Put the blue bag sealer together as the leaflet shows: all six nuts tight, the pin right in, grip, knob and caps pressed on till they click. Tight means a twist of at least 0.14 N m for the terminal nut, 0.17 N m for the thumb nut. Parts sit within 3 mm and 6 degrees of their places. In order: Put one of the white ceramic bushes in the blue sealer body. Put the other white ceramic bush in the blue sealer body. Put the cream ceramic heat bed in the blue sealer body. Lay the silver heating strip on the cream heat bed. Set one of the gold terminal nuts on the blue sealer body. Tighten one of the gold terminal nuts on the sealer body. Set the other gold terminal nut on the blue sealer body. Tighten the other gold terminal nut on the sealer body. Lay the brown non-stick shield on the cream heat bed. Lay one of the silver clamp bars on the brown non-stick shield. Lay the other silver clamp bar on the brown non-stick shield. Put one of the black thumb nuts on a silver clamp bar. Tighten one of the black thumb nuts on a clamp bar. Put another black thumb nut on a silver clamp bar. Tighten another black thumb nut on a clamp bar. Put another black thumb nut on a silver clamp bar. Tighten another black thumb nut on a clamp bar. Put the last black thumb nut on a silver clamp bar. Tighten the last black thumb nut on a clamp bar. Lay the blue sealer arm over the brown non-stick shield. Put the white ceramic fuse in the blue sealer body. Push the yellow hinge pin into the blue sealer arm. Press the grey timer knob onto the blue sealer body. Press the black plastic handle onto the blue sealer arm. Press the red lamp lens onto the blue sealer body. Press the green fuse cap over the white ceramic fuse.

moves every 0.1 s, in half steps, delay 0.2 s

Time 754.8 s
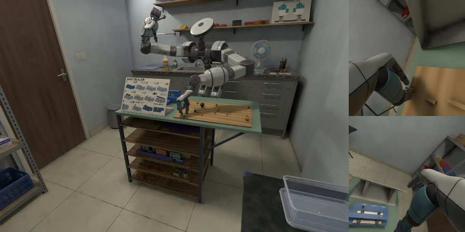C525 R448511680501600500439501421119t521486652i530630654m506630655e419529779 L514636561510595471588505548007t521461653i523422654m509446586e643568612

Lt500501500
Lm500500503
Lm500500503
hold
Lm500499502
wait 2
L501502498t500498500i500502500
L500502496t500496500i500504500
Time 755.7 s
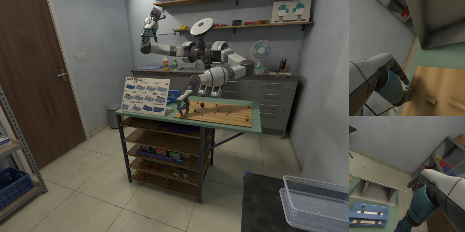C525 R448511680501600500439501421119t521486652i530630654m506630655e419529779 L514636561510595471588505548009t521463653i524422655m509445592e643568612

L500502496
Lt500496500i500504500
Lt500497500i500504500
Lt500497500i501504500
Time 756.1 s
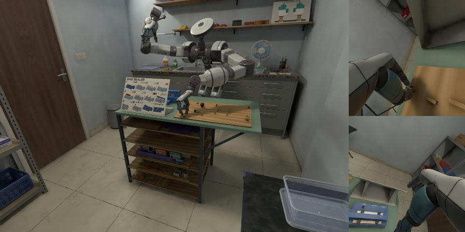C525 R448511680501600500439501421119t521486652i530630654m506630655e419529779 L514637561510595471588505548003t521459653i524425655m509445593e643568612

Lt500496500i501504500
Li501504500
Lt500496500i500504500
Lt500501500i500501500
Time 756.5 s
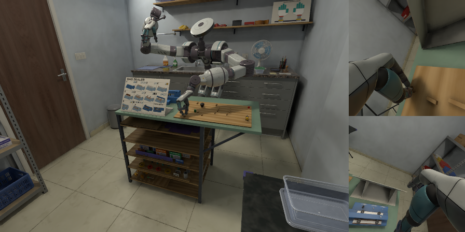C525 R448511680501600500439501421119t521486652i530630654m506630655e419529779 L514637561510595471588505548000t522455653i525430655m509445593e643568612

Lt500497499i500503499m500500499
Lt501495498i501505498m500501496
hold
Lt500494498i501505498m500500496
